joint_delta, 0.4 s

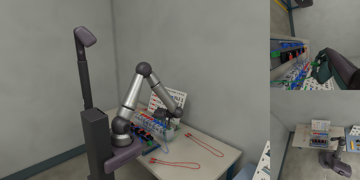R joints -5 34 -30 116 -109 -91 -20, 432 70 278, 46 53 -71, -55 80 24, 2, tips 18 34 106, 19 57 108, 7 45 63, -10 42 56, -22 42 51. Torso joints 806. Base. Camera -380 -736 903, 57 76 -32, 79 -61 -4

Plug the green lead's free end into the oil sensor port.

R500504501496502500502498t500507497i501492495m500500500r500500500l500500500 B467500500
